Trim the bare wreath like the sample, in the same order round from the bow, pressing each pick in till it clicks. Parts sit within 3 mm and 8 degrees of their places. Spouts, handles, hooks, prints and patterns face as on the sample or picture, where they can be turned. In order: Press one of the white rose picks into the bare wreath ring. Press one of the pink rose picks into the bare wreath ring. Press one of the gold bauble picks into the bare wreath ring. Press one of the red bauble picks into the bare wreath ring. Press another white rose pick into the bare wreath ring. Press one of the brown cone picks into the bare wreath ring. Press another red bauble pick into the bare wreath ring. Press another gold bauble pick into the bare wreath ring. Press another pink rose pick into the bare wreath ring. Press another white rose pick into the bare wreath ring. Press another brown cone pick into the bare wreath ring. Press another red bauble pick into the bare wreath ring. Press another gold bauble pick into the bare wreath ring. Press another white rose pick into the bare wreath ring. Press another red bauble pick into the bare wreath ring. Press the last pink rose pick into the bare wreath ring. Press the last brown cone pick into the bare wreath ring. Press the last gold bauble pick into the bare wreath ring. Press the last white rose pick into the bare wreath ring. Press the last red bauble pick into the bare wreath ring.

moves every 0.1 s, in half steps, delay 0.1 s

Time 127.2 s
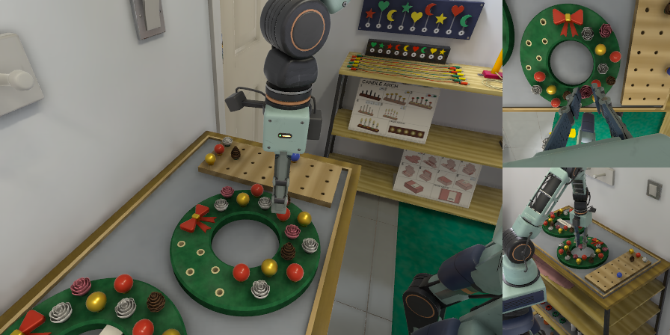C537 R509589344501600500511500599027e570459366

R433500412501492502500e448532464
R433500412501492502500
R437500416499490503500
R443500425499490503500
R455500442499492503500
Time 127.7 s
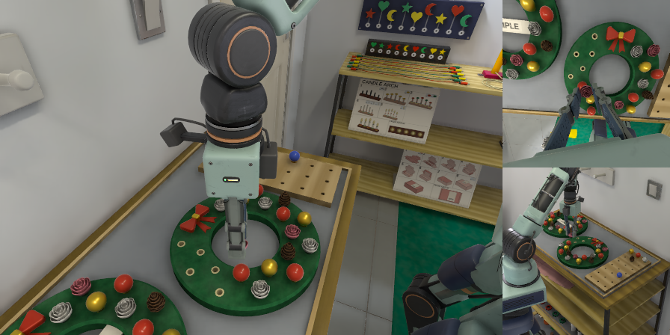C537 R492589321500600500503500600027e556469355

R468500460498492501500
R484500480
hold
hold
hold
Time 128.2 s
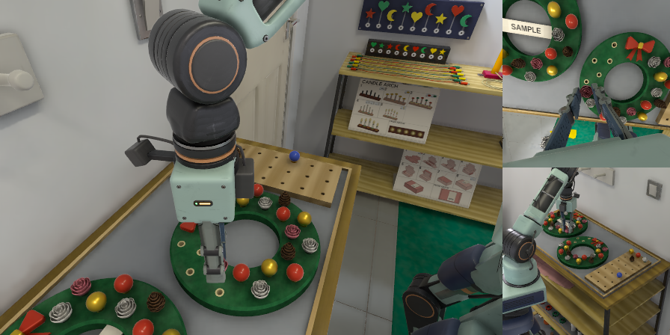C537 R488589315500600500499500600027e553472352

hold
hold
R498520501
R498540501
R498550501
R500544500
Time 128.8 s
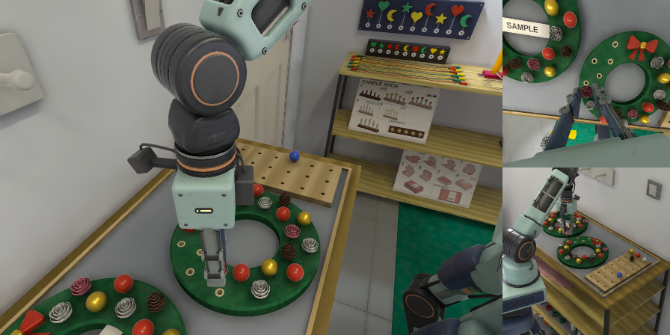C537 R488593315500600500499500600027e551474352

R500536500
R500528500
R500524500
R500524500
R500522500
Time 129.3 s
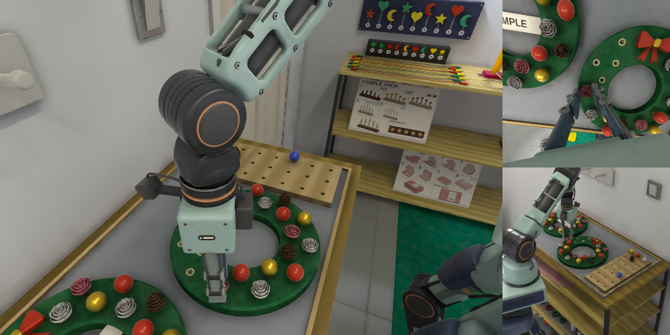C537 R488602315500600500499500600027e548479351

R500530500
R500532500
hold
hold
R500512500
R500496500e505496507
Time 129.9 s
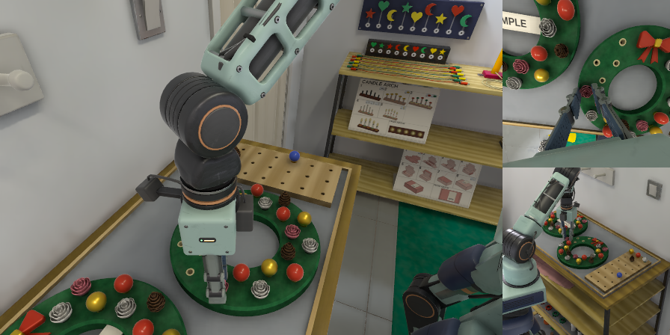C537 R488603315500600500499500600026e548479351

R500492500e503496508
R500492500500500500500
hold
hold
R500494500500500500510
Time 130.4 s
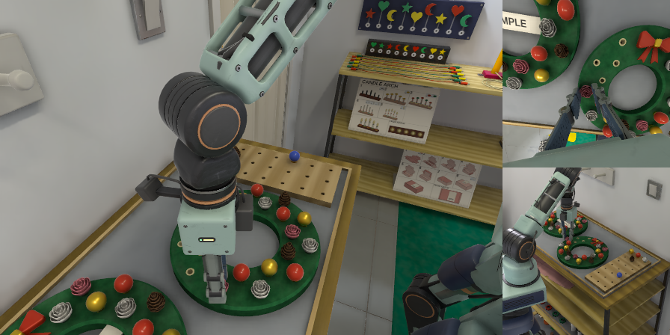C537 R488602315500600500499500600026e548479352

R500494500500500500508
hold
hold
R500498500
R500480500
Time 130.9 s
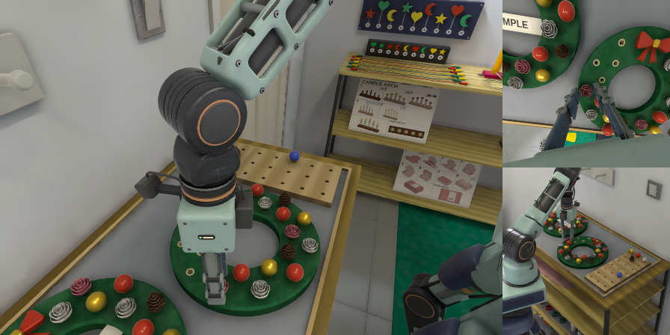C537 R488601315500600500499500600035e548478352

R500460506
R503454531
R504460563500502500500
R504476592
R503490606
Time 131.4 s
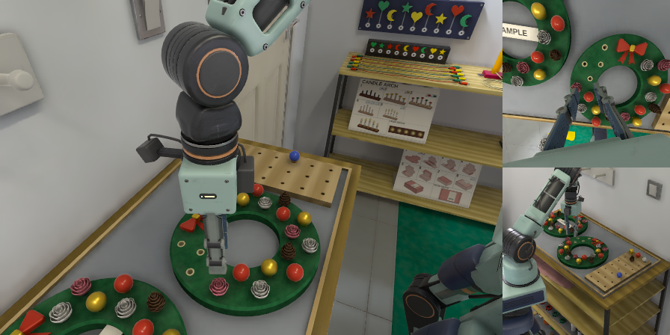C537 R488592324500600500500500600035e553473355

R505500611501502497500
R505502613e521504558
R505502611500502500500
R503500612
R504500609500502500500
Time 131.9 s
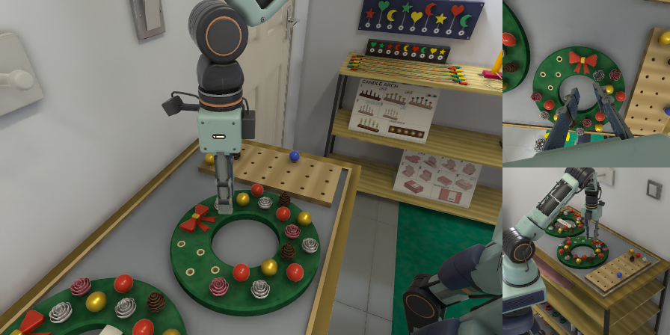C537 R489591355500600500501500600035e560472371

R503502607
R505502611502502499500
R503502614
R503502612502502499500
R505502611500504500500e517528545
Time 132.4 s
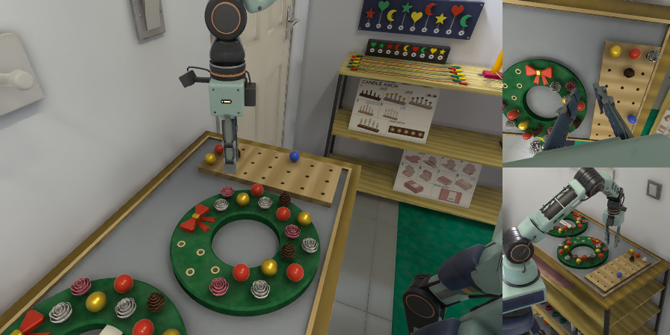C537 R490592385500600500503500600035e565475383

R504504603e516528543
R505504594503502501500e511528534
R503504571
R502504551502502499500
R501502525
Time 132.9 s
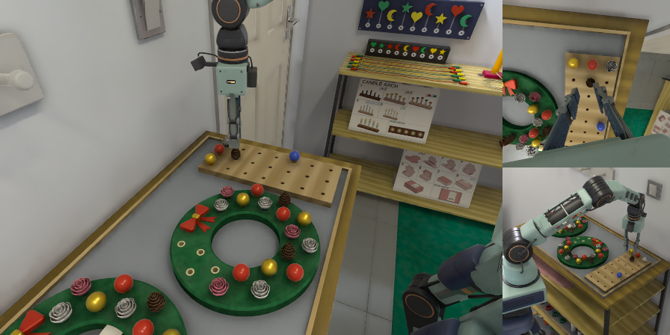C537 R491593409500600500505500600035e568483394

hold
hold
R497520499
R496540500
R497548499
